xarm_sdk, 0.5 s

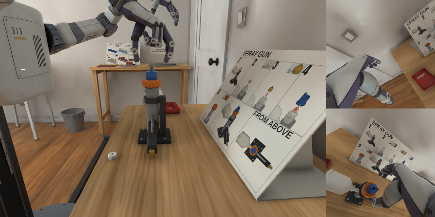R 491 -57 248, 0 0 -100, 99 -12 0, 68, tips 15 6 124, 23 88 125, 6 88 125, -10 40 66, -22 39 59. L 537 320 378, 0 0 -100, -100 0 0, 96, tips 15 12 123, 21 -106 124, 4 -106 125, -13 -107 122, -28 -104 102. Camera 505 -605 276, 3 95 -31, 100 -3 -1
right.set_servo_cartesian([491.0, -57.1, 247.5, -180.0, -0.1, 83.2])
right.set_gripper_position(599)
right.move_thumb(14.9, 5.6, 124.3)
right.move_index(23.5, 88.2, 125.3)
right.move_middle(6.1, 88.3, 125.4)
right.move_ring(-10.1, 39.8, 66.2)
right.move_little(-21.6, 38.5, 59.4)
left.set_servo_cartesian([537.0, 320.3, 378.2, 179.9, 0.0, -89.9])
left.set_gripper_position(850)
left.move_thumb(15.1, 12.0, 123.1)
left.move_index(21.1, -105.6, 124.2)
left.move_middle(4.0, -106.2, 125.3)
left.move_ring(-12.5, -106.9, 121.5)
left.move_little(-28.1, -104.4, 102.2)

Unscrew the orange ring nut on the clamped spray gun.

right.set_servo_cartesian([491.3, -58.9, 213.2, -179.8, -0.1, 32.0])
right.set_gripper_position(601)
right.move_thumb(15.0, 5.4, 124.2)
right.move_index(23.5, 88.0, 125.3)
right.move_middle(6.0, 88.5, 125.4)
right.move_ring(-10.2, 39.7, 66.1)
right.move_little(-21.3, 38.5, 59.3)
left.set_servo_cartesian([536.7, 320.9, 378.3, 180.0, 0.0, -89.9])
